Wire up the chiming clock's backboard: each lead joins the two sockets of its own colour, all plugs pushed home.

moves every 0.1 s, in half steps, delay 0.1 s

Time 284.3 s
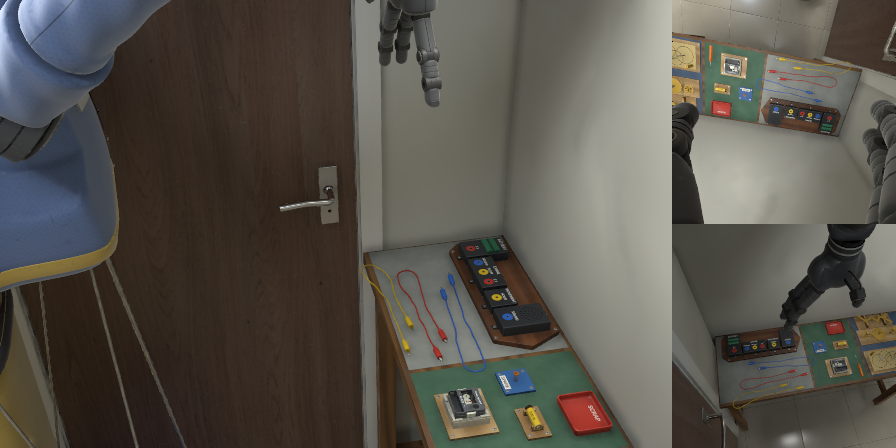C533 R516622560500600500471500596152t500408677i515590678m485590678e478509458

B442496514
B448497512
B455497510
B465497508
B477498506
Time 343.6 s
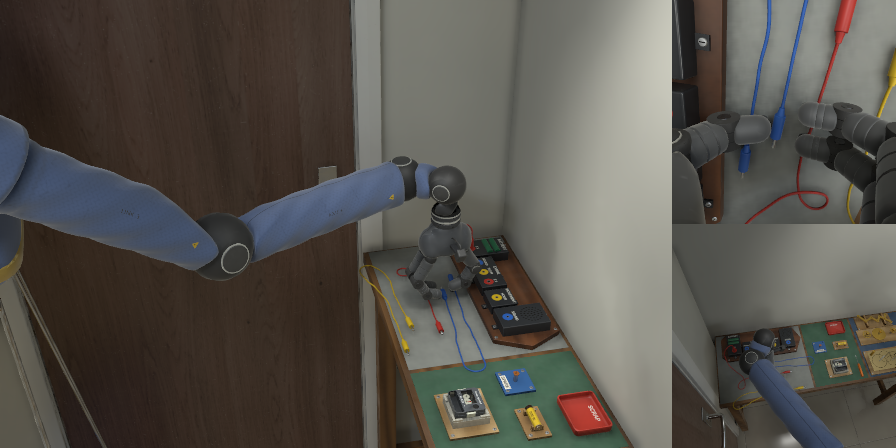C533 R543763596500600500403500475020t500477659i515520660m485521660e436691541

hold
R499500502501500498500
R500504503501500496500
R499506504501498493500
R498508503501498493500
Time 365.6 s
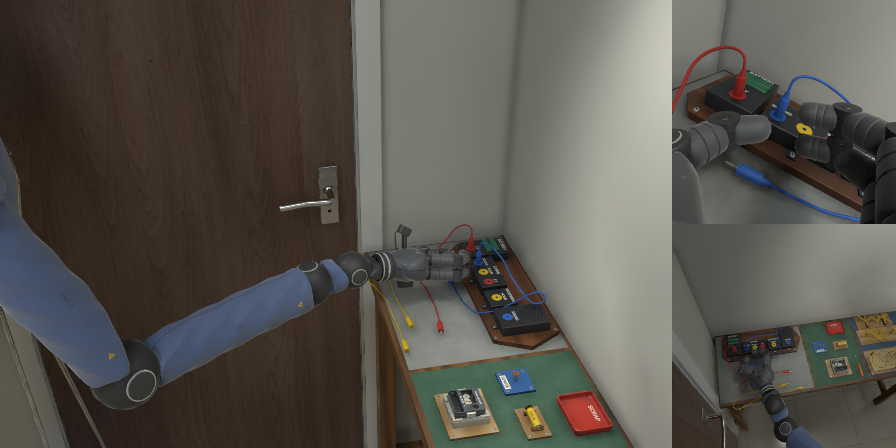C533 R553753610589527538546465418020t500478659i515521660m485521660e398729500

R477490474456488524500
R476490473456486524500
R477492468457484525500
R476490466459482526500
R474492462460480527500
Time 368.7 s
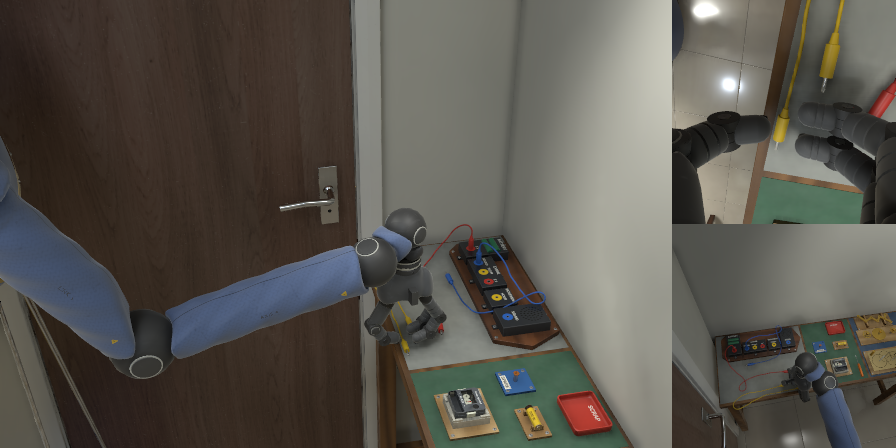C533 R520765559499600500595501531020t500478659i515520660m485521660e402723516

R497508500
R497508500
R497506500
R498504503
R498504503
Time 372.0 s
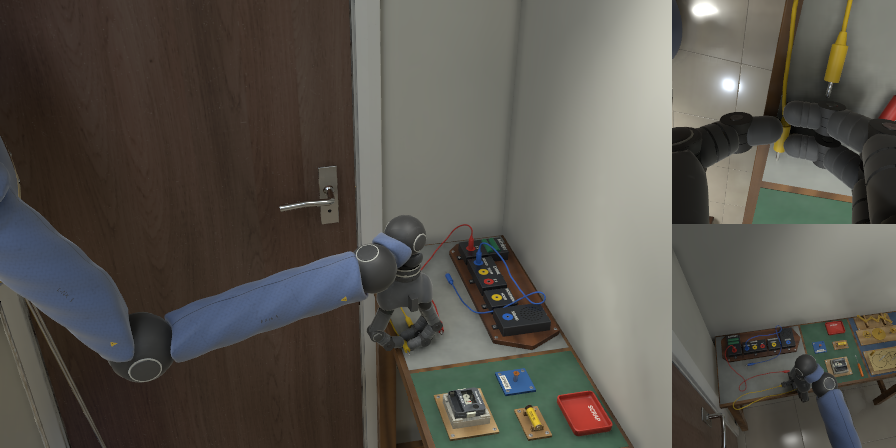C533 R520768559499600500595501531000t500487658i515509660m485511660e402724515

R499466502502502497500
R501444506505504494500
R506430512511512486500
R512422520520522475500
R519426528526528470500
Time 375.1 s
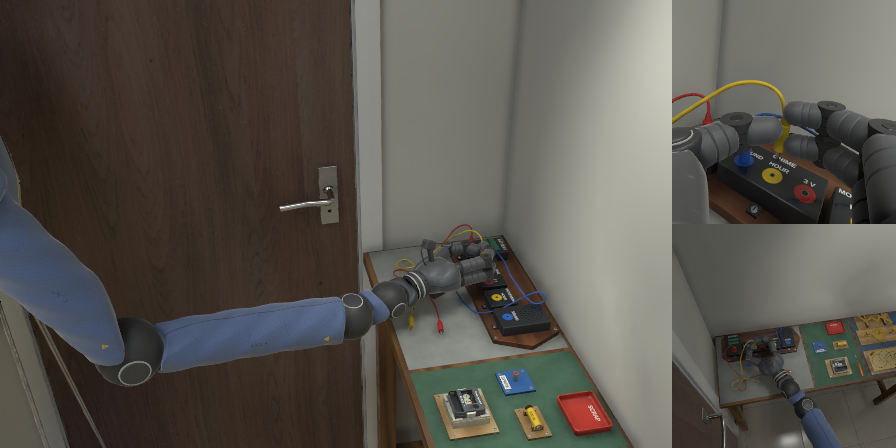C533 R566745607582496557556484419000t500487658i515509660m485511660e396726515

R497508500
R496508502
R497510500502500501500
R497508500
R499508502
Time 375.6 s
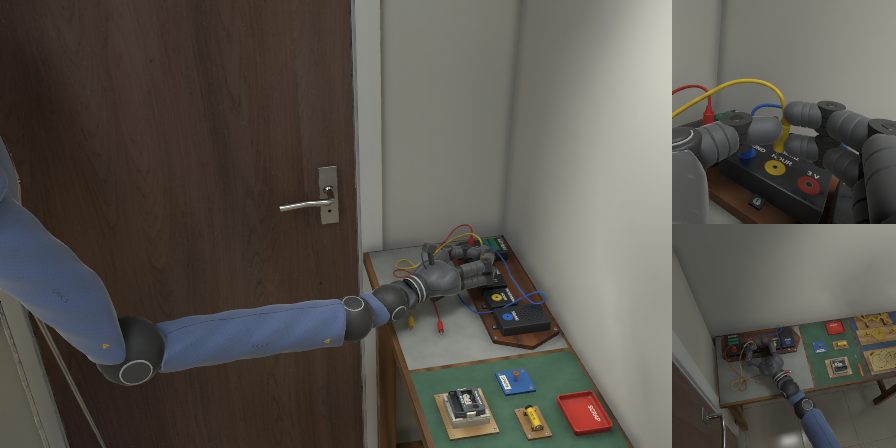C533 R566748607582497557556486419000t500487658i515509660m485511660e397726515

R500508503
R502504504
R500504503
R499506502
R499506502
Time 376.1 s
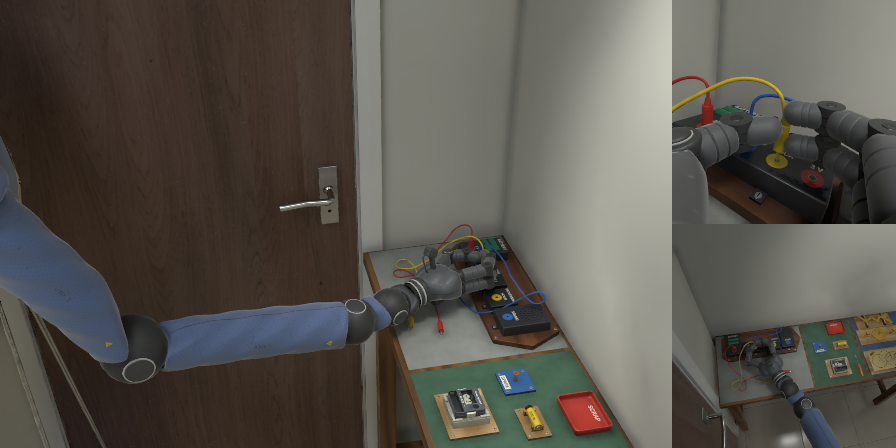C533 R567751608582497557556486419000t500487658i515509660m485511660e398725516

R499506502
R497508500
hold
hold
hold
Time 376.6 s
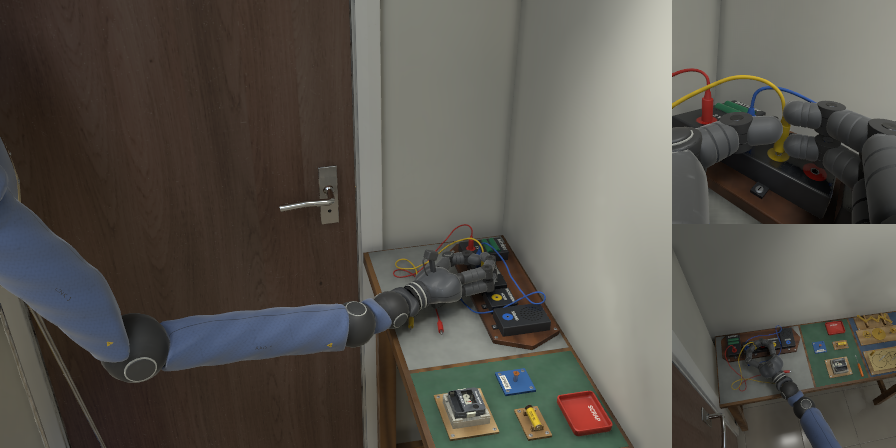C533 R567752608582497557556486419000t500487658i515509660m485511660e399725516

R497502500
R497506500
R497510500
R496512499
R496514499
R496518499
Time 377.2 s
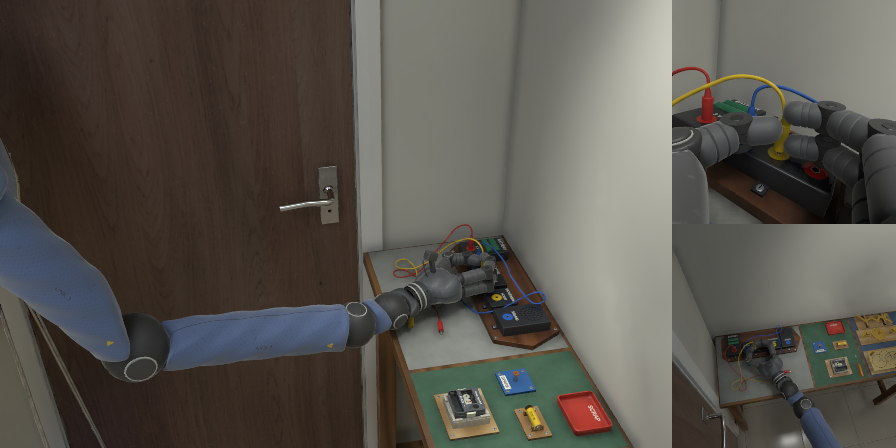C533 R567753608582497557556486419000t500487658i515509660m485511660e399725516

R496520499
R496516499t500520486i500482489m500482490
R494520498
R494524498
R494528498
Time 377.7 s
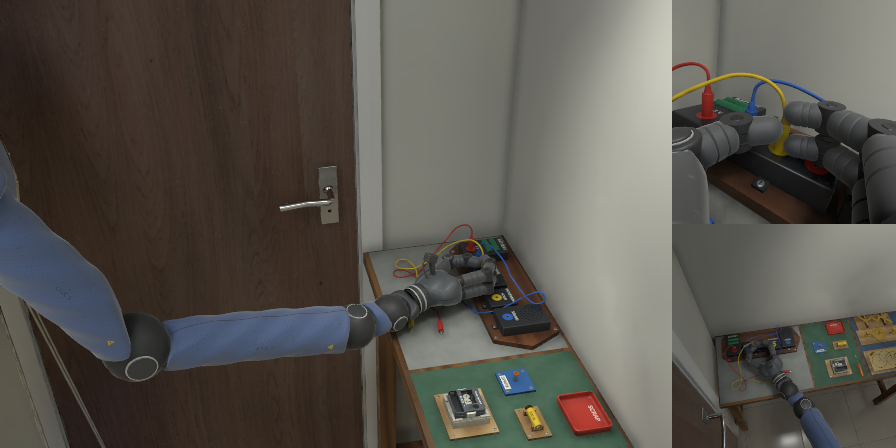C533 R567754608582496557556486419000t500487658i515509661m485511660e400724516

R494532498
R494536498
R492538497
R499500502500500500500
R499500502499500502500
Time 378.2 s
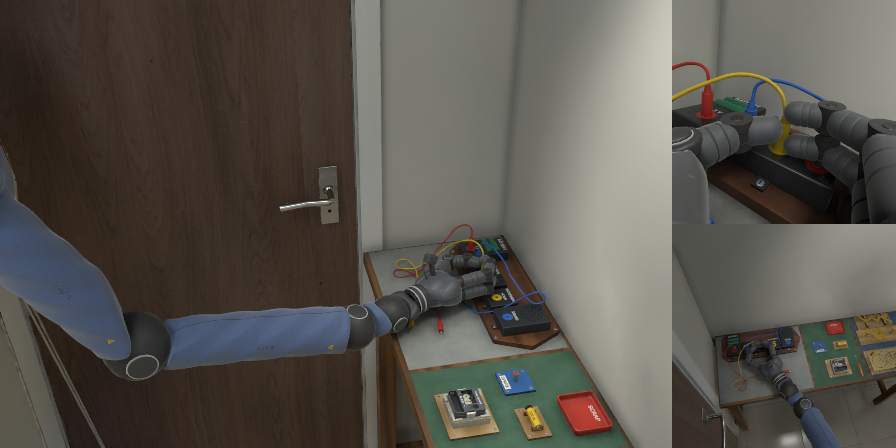C533 R567754608582496557556486418000t500487659i515509661m485511660e400724516

hold
hold
hold
hold
R497496500
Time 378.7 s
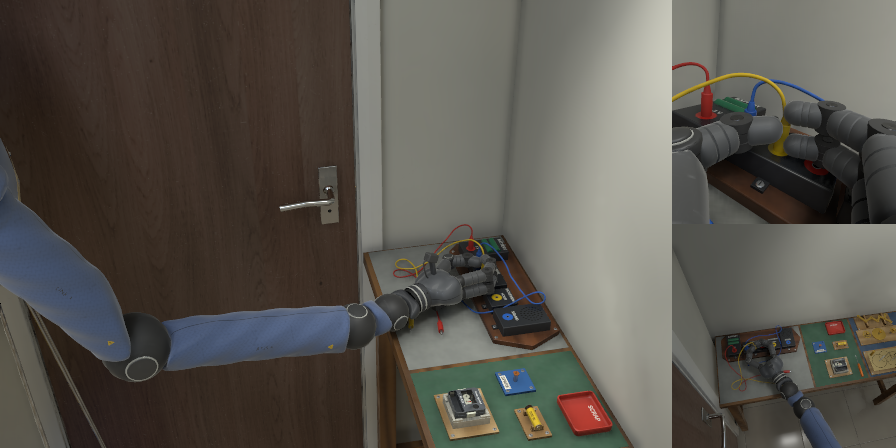C533 R567754608582497557556486419000t500487658i515509661m485511660e399725516

hold
hold
hold
Ri500482488
Rt500517488i500486490m500486491
Rt500505495i500498495m500497496
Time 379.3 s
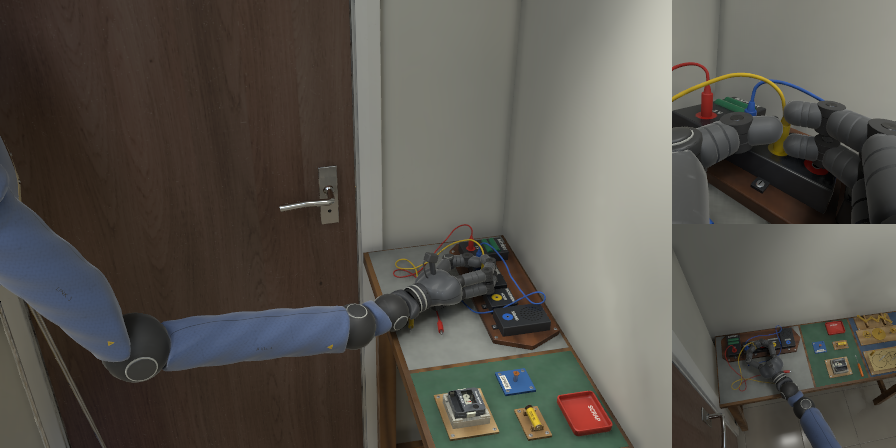C533 R567754608582497557556486419000t500487658i515509661m485511660e399725516

Rt500494499i500509498m500507499
Rt500491500i500511499m500510500
Rt500490502i500511501m500510501
Rt500494501i500506501m500506501
Rt500498501i500502501m500502501
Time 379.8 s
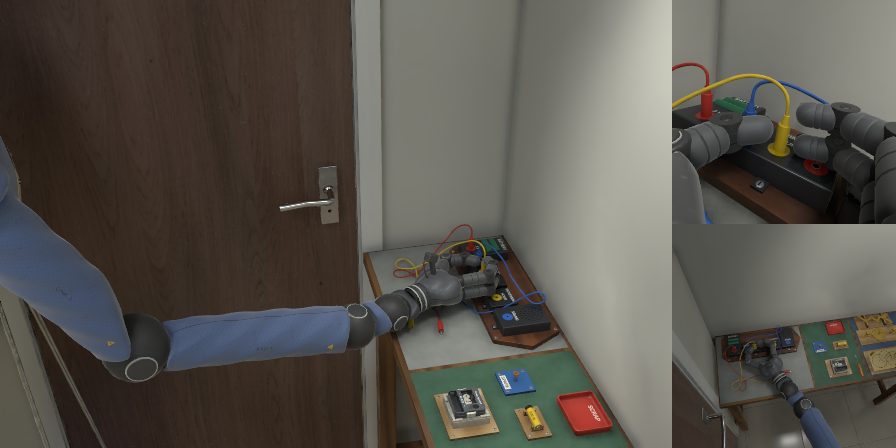C533 R567754608582497557556486419021t500477659i515521660m485521660e399725516

hold
Rt500501500m500499500
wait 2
R488498496
R477500490499500502500
R465498480496500502500
R459494475493500502500
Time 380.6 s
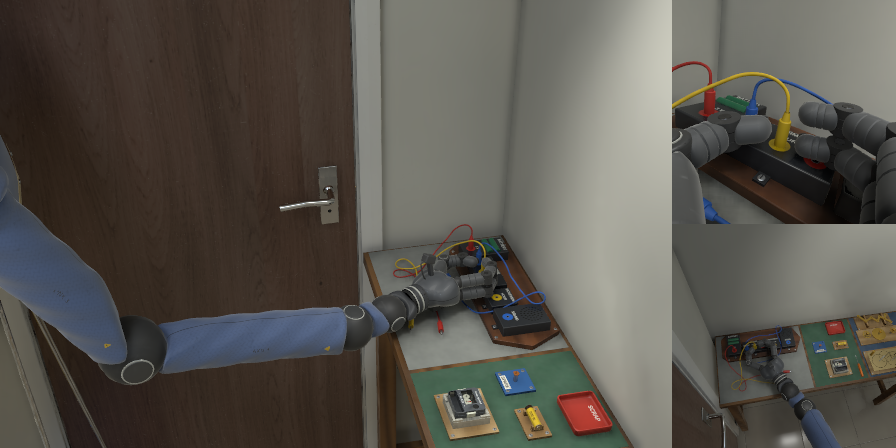C533 R564754606582498557556486419020t500478659i515521660m485521660e394727514

R465492477478498508500
R477490484462498516500
R481488485455496518500
R483488486454494519500
R484492485453492521500
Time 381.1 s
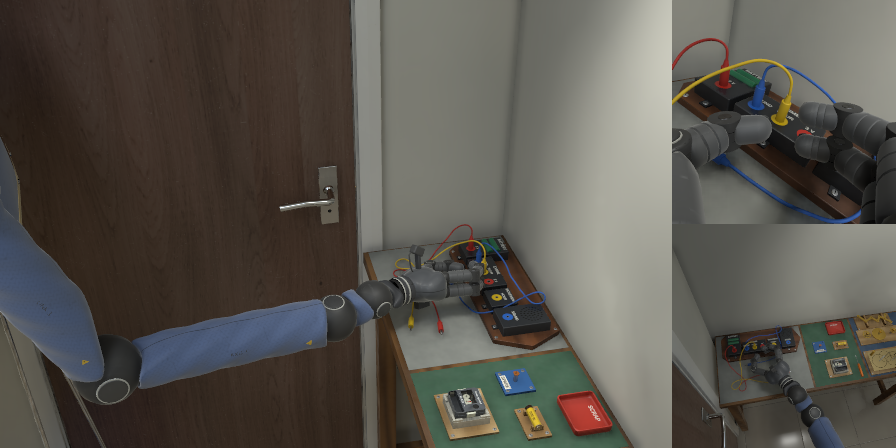C533 R557753600579524556561470427020t500478659i515521660m485521660e388731506

R484490485454490522500
R484490482457488522500
R485490480457486522500
R483492479456484524500
R485492478456482526500
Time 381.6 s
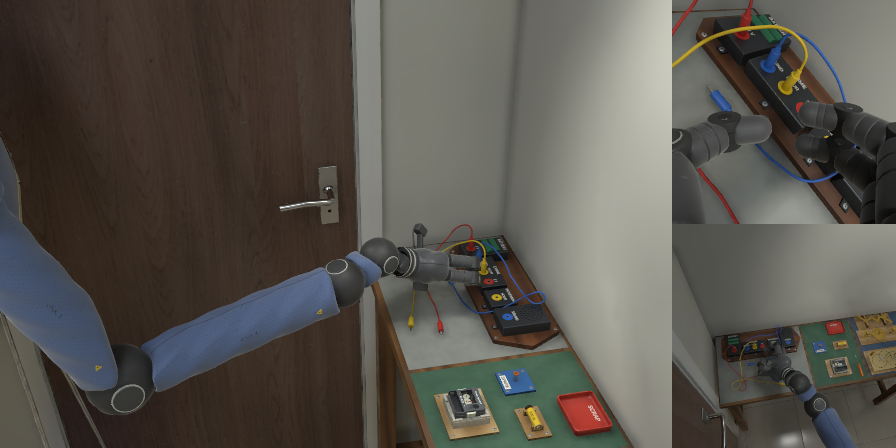C533 R552752595565561546575457450020t500478659i515521660m485521660e399728500

R483494476458482528500
R484494475460480527500
R482494471462478528500
R482498471464476530500
R481500469464476533500
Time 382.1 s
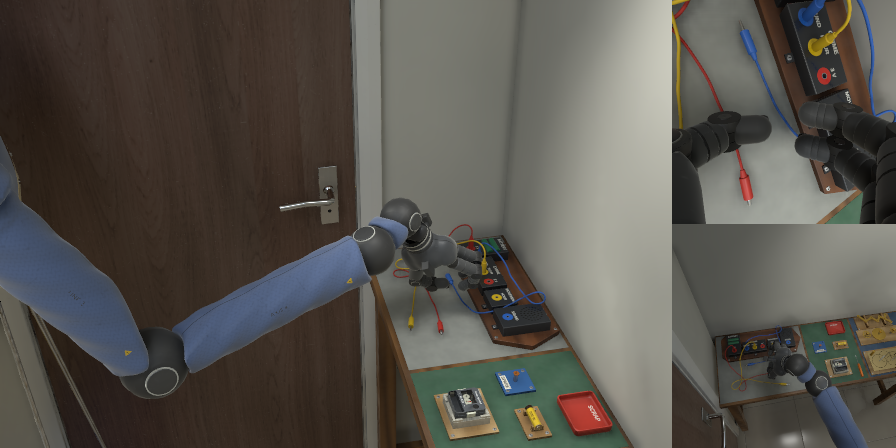C533 R547752586540588528592465481020t500478659i515521660m485521660e412721509

R481504469464476533500
R478510470467474532500
R478516470470474535500
R481522472476480530500
R483526479483484522500
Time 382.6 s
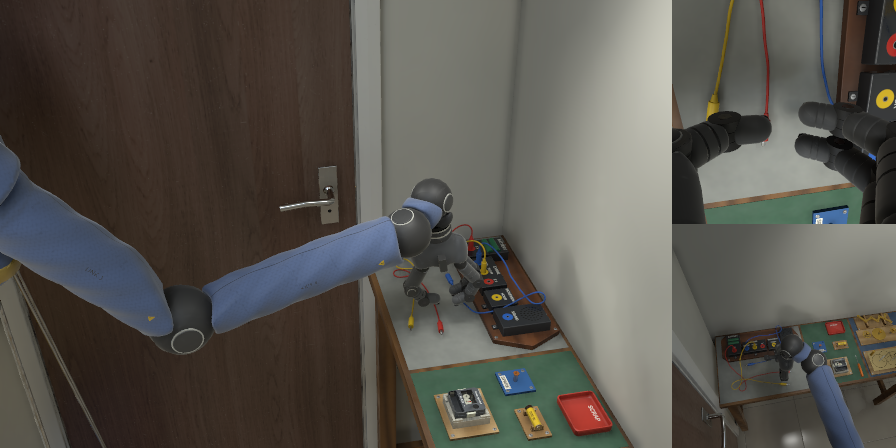C533 R541756576508600505599492511020t500478659i515521660m485521660e423711522

R487528487490492513500
R492522497
R497510500
hold
hold
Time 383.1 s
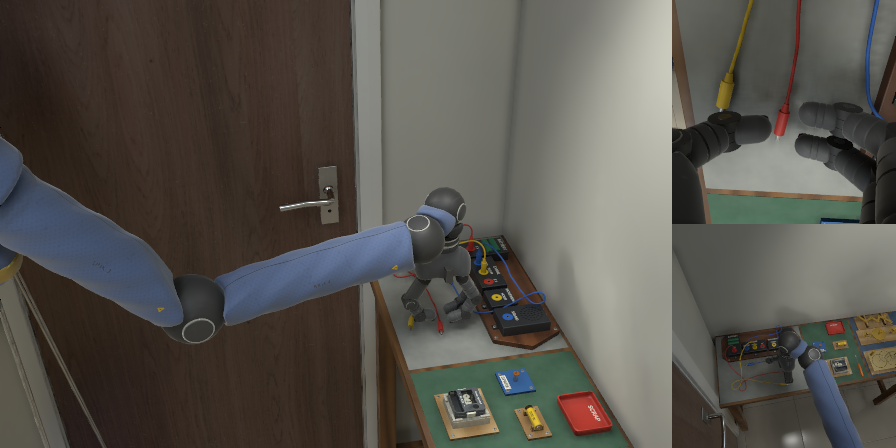C533 R539762573499600499599501516020t500478659i515521660m485521660e425709522

hold
R496500502
R496504502
R496506502
R498508503501500498500
R499508502
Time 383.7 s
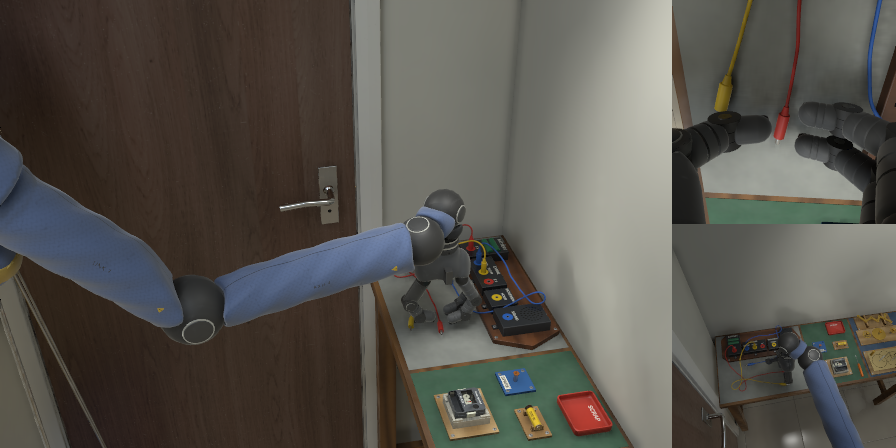C533 R539764574500600500599500516020t500478659i515521660m485521660e424710521

R497508500
R497508500
R497508500
R497506500
R497506500
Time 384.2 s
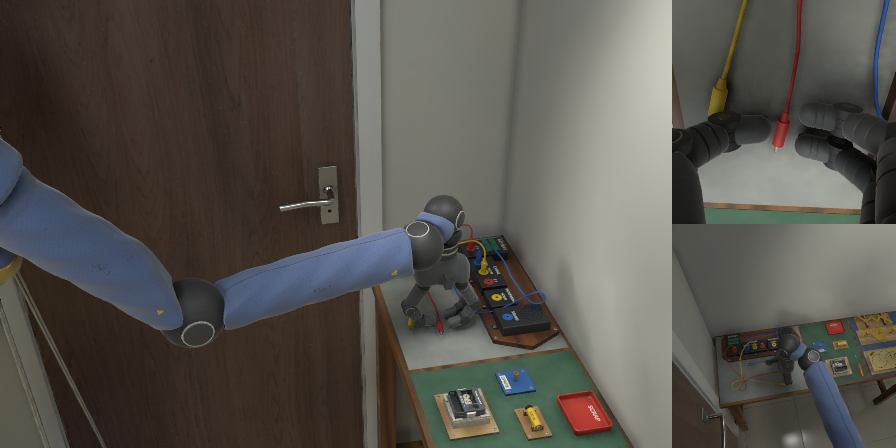C533 R539767574500600500599500516020t500478659i515521660m485521660e425710520

R497504500
R497502500
R497502500
R497504500
R497496500i500499500
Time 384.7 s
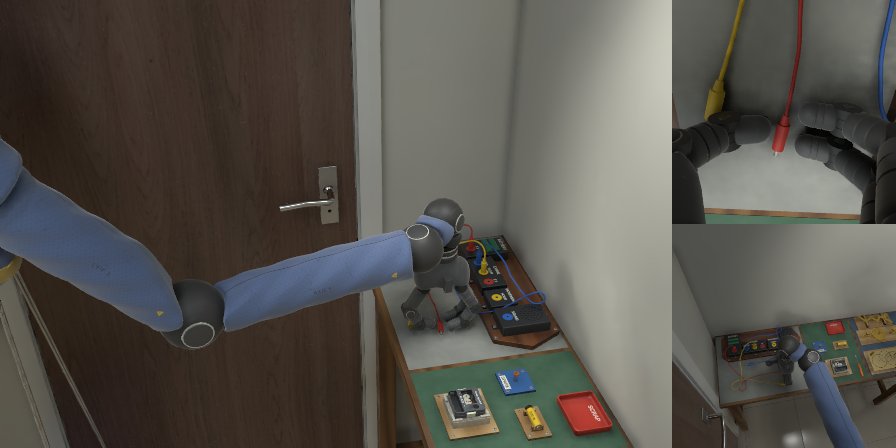C533 R539768574500600500599500516020t500478658i515521660m485520660e425710519

hold
hold
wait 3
Rt500505500i500495500m500495500
R498498503
Ri500495500m500495500
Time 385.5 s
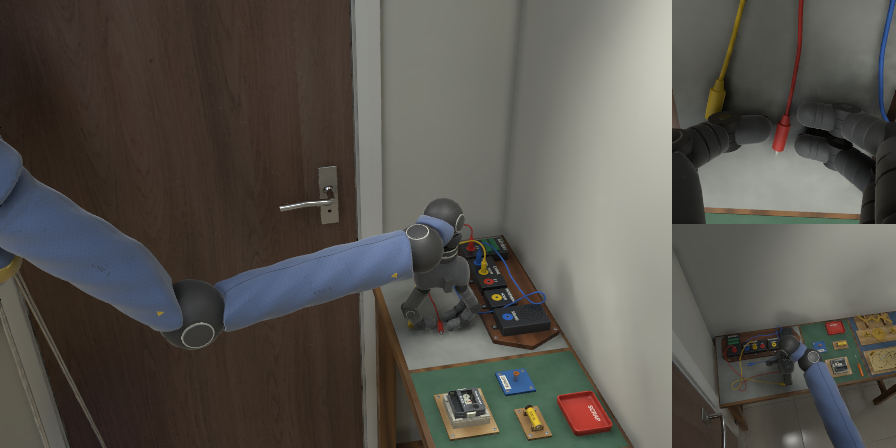C533 R539768574500600500599500516015t500480659i515518660m485518660e425710520

R497498500t500503500i500495500m500495500
Rt500503500i500495500m500495500
Rt500503500i500495500m500495500
Rt500501500i500495500m500495500
Rt500499500i500495500m500501500
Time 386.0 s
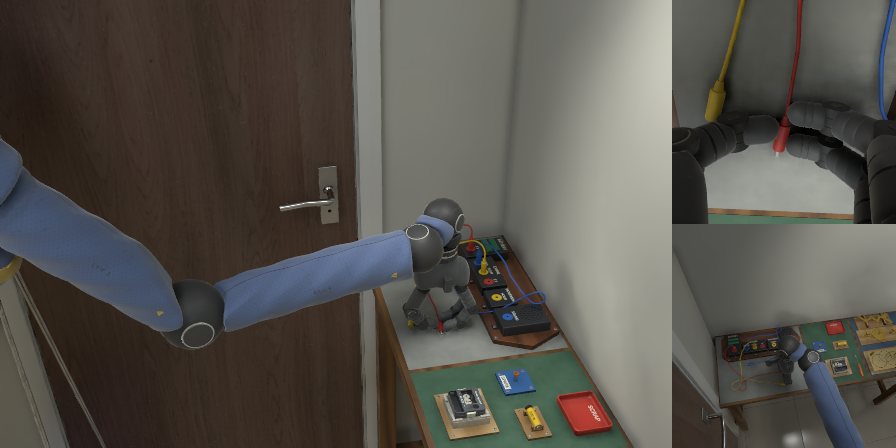C533 R539768574500600500599500516004t500485659i515511660m485512660e425710520

Rt500503498i500497498m500497498
Rt500512494i500492495m500491495
Rt500519488i500487491m500485491
Rt500516490i500487492m500486492
Rt500514492i500488494m500488494
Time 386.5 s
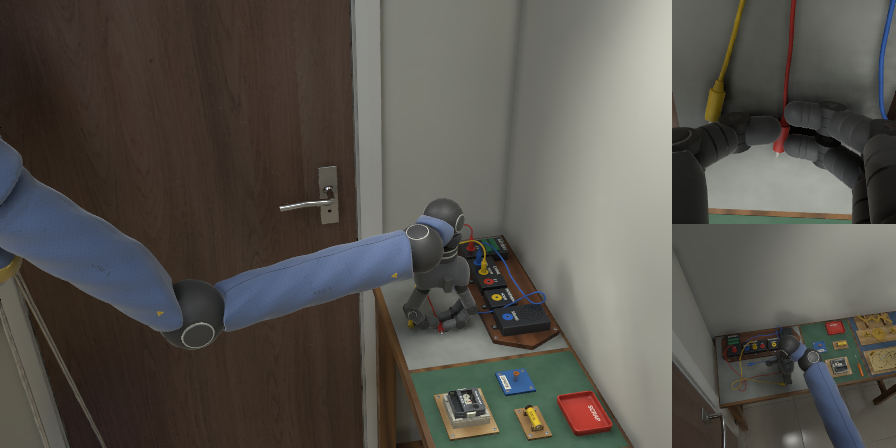C533 R539768574500600500599500516001t500487658i515509660m485511660e424710520

hold
Rm500487494
Rt500516490i500486492m500485492
Rt500518489i500485491m500484491
R497494500t500520487i500483490m500482490
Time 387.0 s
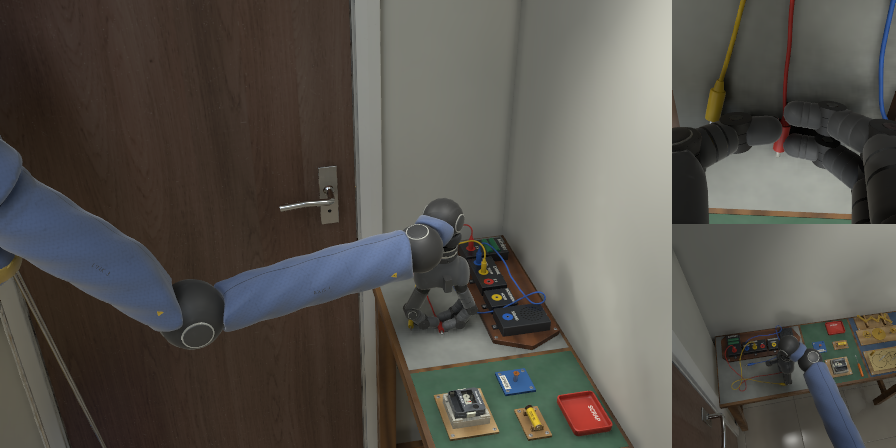C533 R539768574500600500599500516000t500487658i515509660m485510660e425710520

R497484500
R499468502501502498500t500517489i500485491m500484491
R499446504505506494500t500515491i500487493m500486493
R499434507512512484500
R504432511522520472500t500516490i500486492m500485492
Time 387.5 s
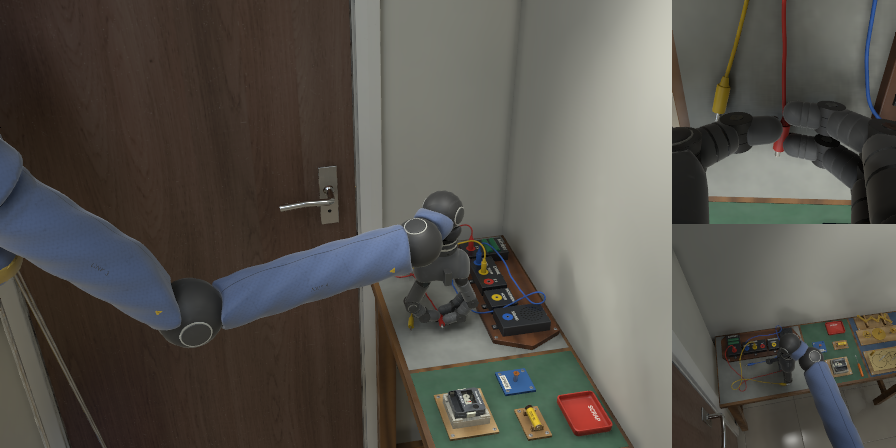C533 R540760574504600503599496513000t500487659i515509661m485510661e420712521

R510436513530526465500t500518488i500485490m500484490
R513448516533526465500t500520486i500483489m500482489
R516460518535526466500t500521485i500482488
R517470521539526467500m500481489
R518476519542524467500
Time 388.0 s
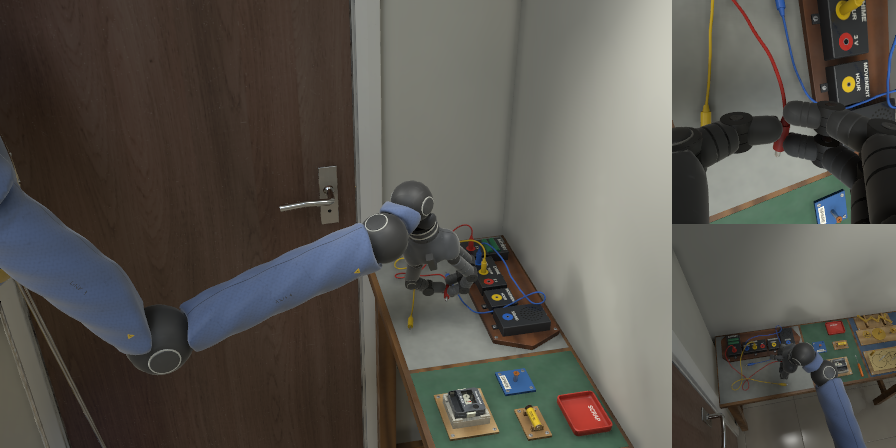C533 R545746578537589526593467484000t500487659i515508661m485510661e406723510

R518480522543522468500e455532438
R521484522542522470500e455526451
R521488522544520471500e448524479
R521492525546516471500e443520504
R523498526548516472500e447514519
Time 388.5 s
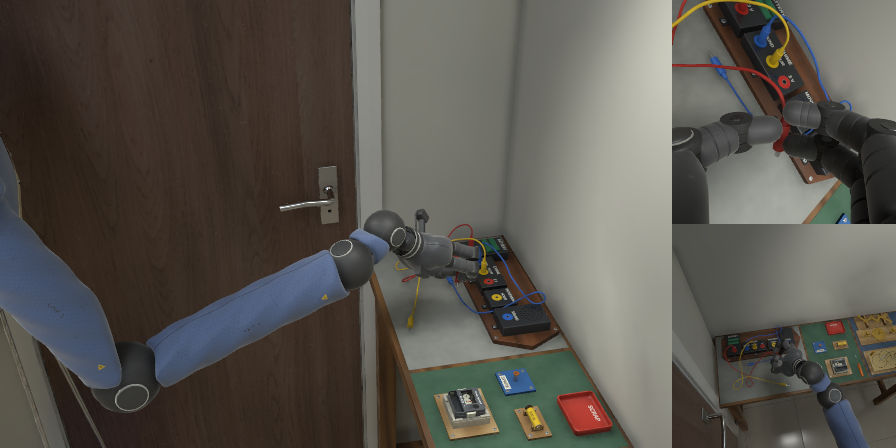C533 R552741585565561545576457450000t500487659i515508661m485510661e393730502

R524502527550514473500
R528502525550512473500
R530508526551510474500
R530514529550506476500
R532518531546504478500
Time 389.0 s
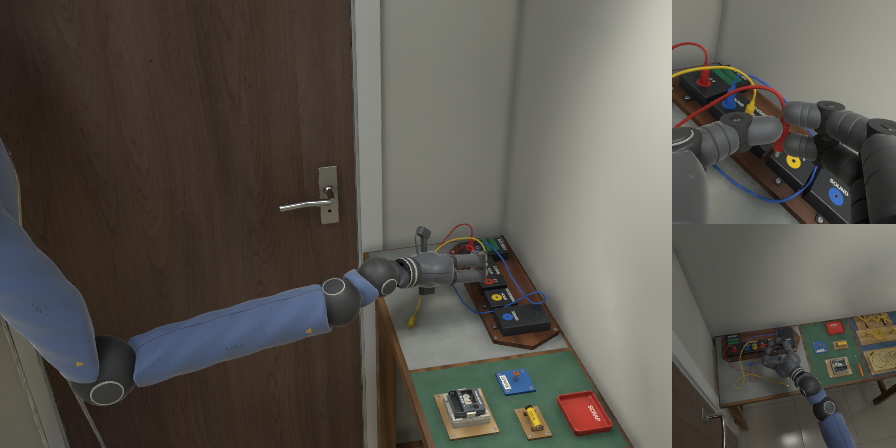C533 R560741592580520556560471425000t500487659i515508661m485510661e386730512

R532520528538502481500
R526520526526502487500
R516518518512500494500t500519487i500484490m500483490
R510510510t500517489i500486491m500485491
R503504502t500516490i500487492m500486492
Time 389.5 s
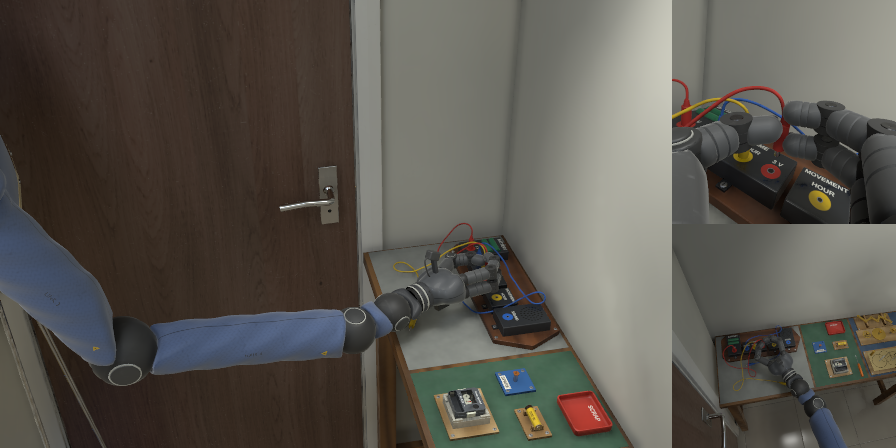C533 R568746598582496557556484419000t500487659i515508661m485510661e394726516

hold
hold
hold
R498500503499500502500
R496504502499502504500
R494506501499502504500
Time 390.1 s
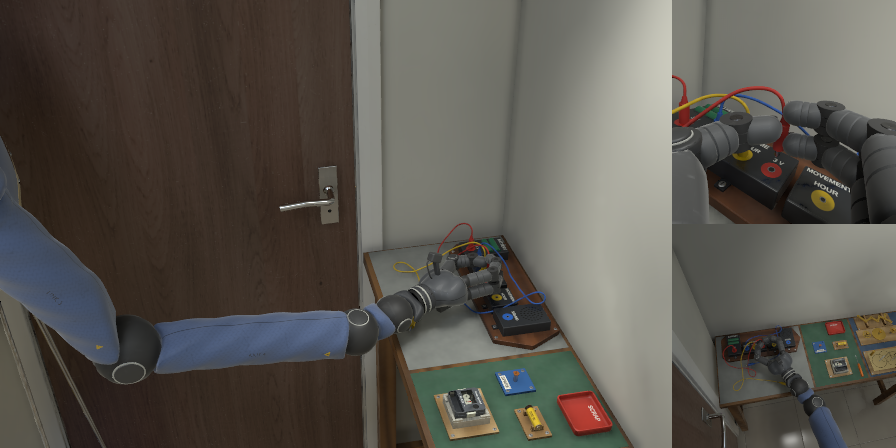C533 R568747598582498557556484419000t500487659i515508661m485510661e394726517

R494508501499500504500
R497508500
R499508502
R499506502
R500504503
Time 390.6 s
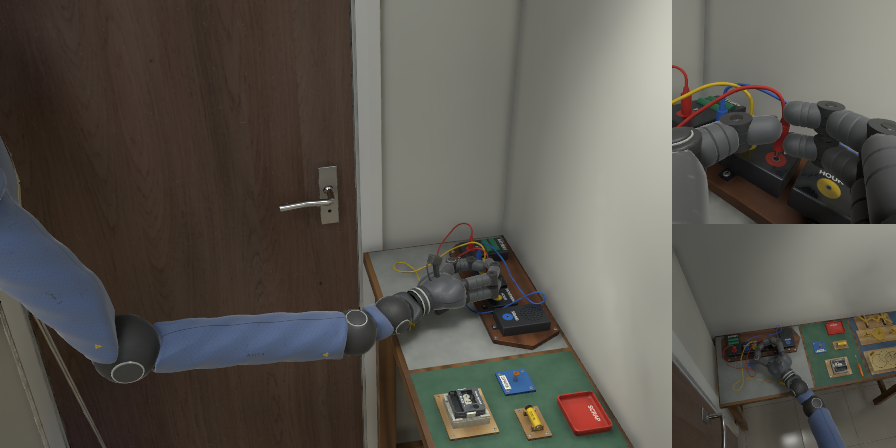C533 R568751598582500557556485419000t500487659i515508661m485510661e394726517

R502504504
R500506503
R499506502
R497508500
R497508500t500518489i500485491m500484491
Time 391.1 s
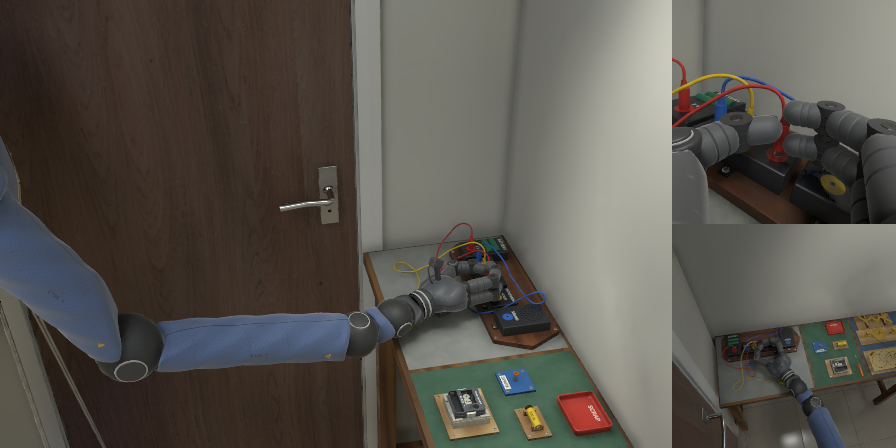C533 R569752599582500557556485419000t500487659i515508661m485510661e396726517

Rt500519487i500484490m500483490
Rt500521485i500482488m500481488
hold
hold
hold
R494508501
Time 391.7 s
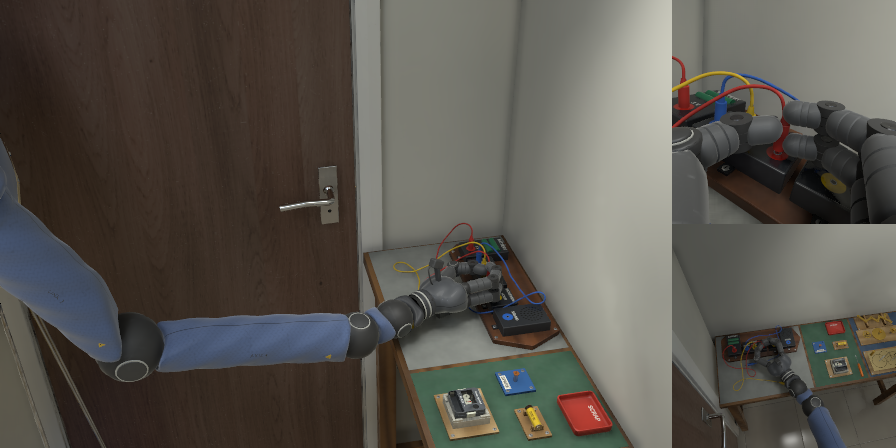C533 R569753599582500557556485419000t500487659i515508661m485510661e396726517

R494512501
R496516499
R496516499
R496516499
R496520499
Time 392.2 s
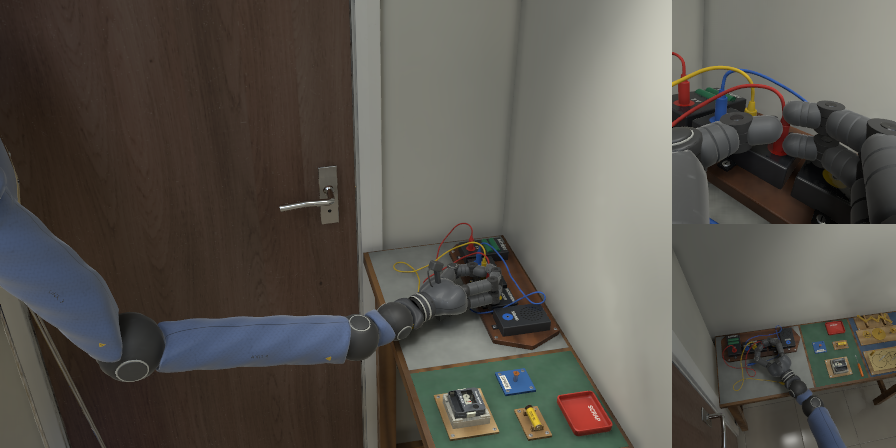C533 R569754599582499557556485419000t500487659i515508661m485510661e397725517

R496524499
R494528498
R494532498
R493536499
R493540499
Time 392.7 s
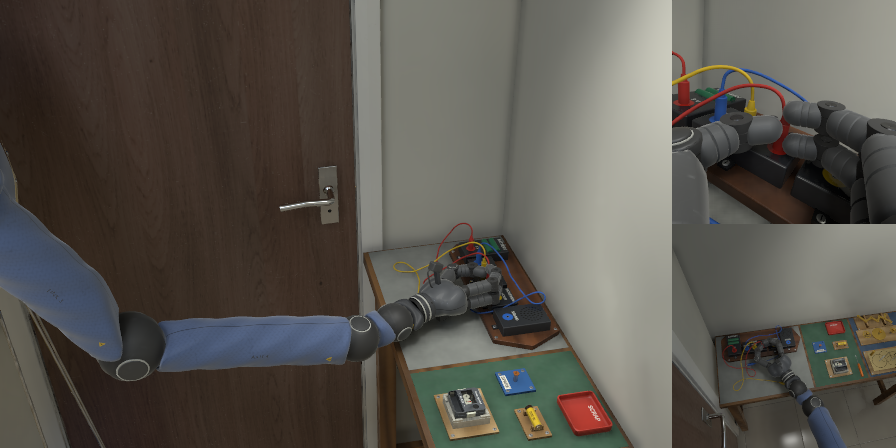C533 R569754599582498557556485419000t500487659i515509661m485510661e398725517

R493544499
R499500502499500502500
hold
hold
hold
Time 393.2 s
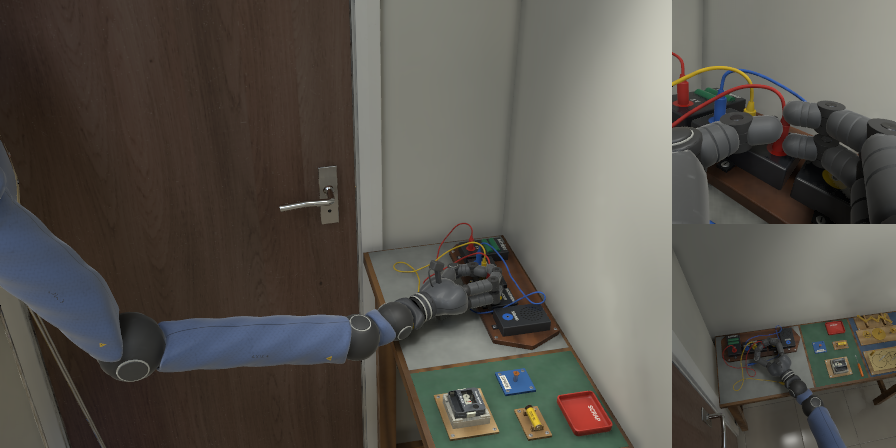C533 R569754599582500557556485419000t500487659i515509661m485510660e397726517

hold
hold
R497496500500500500500
hold
hold
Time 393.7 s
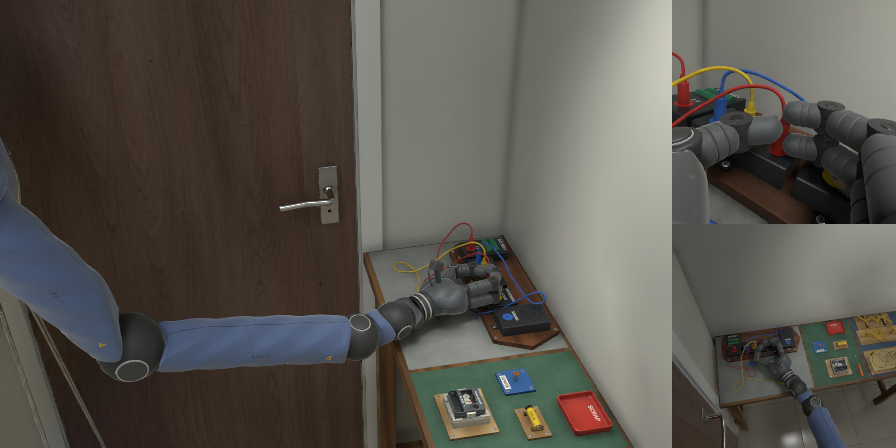C533 R569754599582500557556486419000t500487659i515508661m485510660e396726517

hold
Rt500520486i500484489m500483490
Rt500511492i500493494m500492494
Rt500498498i500506498m500504498
Rt500491499i500512499m500510499
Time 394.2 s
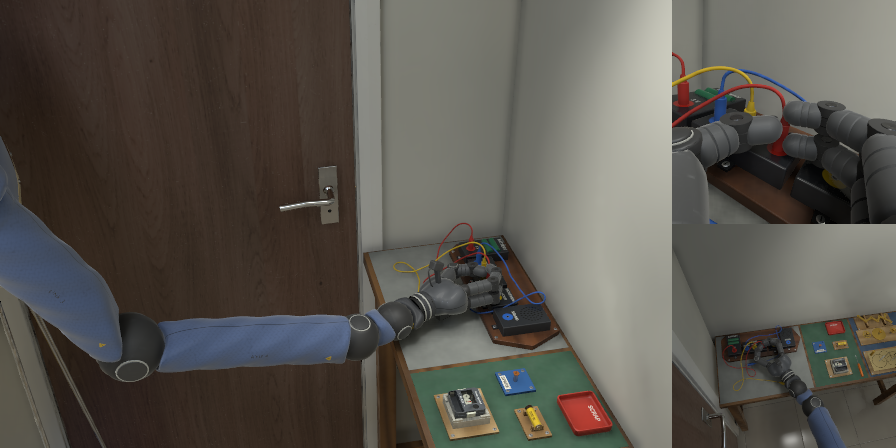C533 R569754599582500557556486419001t500486658i515510660m485511660e396726517

Rt500490500i500512499m500511500
Rt500492501i500508501
Rt500498501i500503501m500503501
hold
hold
hold
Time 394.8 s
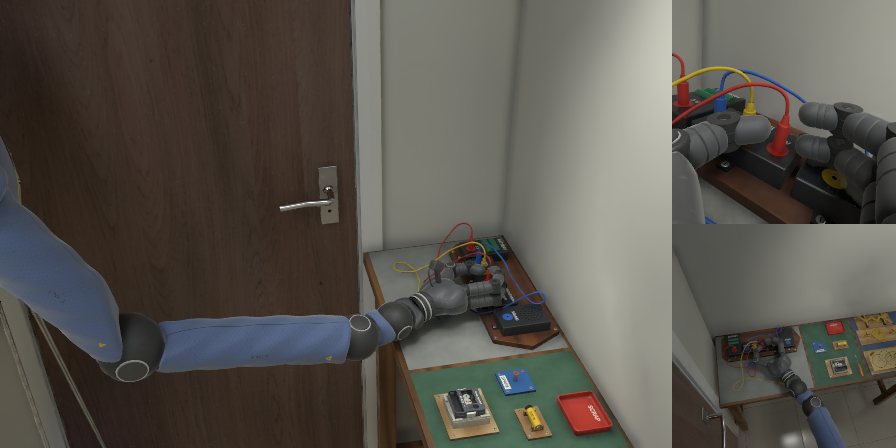C533 R569754599582499557556486419021t500478659i515521660m485521660e396726517

R488498496
R477500490
R465496480496500502500
R459490475492500504500
R462490477476498511500
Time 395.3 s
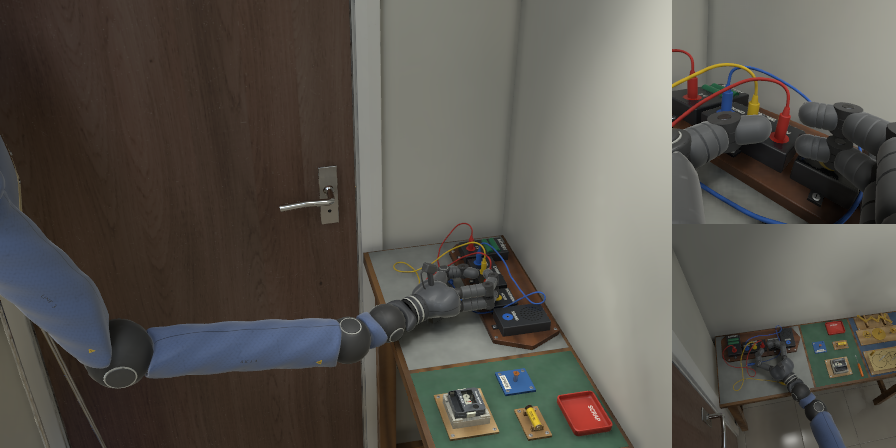C533 R562754594582503557557484419020t500478659i515521660m485521660e388729514

R471490485459498519500
R476488488454496522500
R475490490454494525500
R473488492453490527500
R472490490453488527500
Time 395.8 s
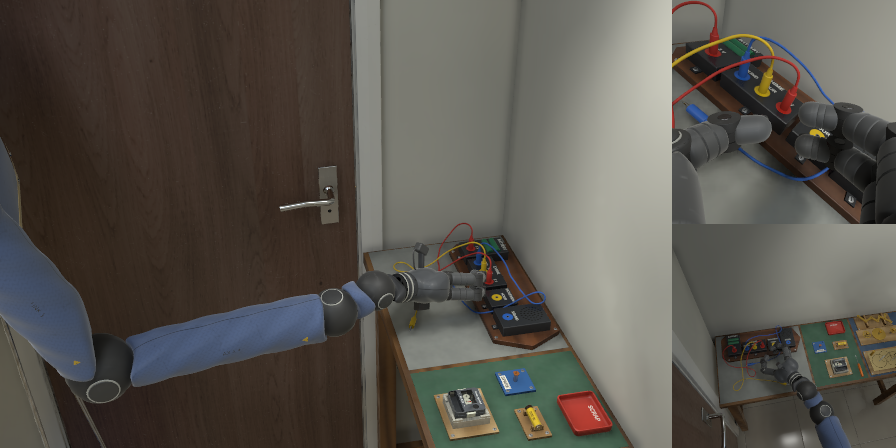C533 R555753591574543552566466433020t500478659i515521660m485521660e385731509

R470490489454488525500
R467490489455486528500
R466492488456482529500
R464492487458480530500
R462496487459480532500
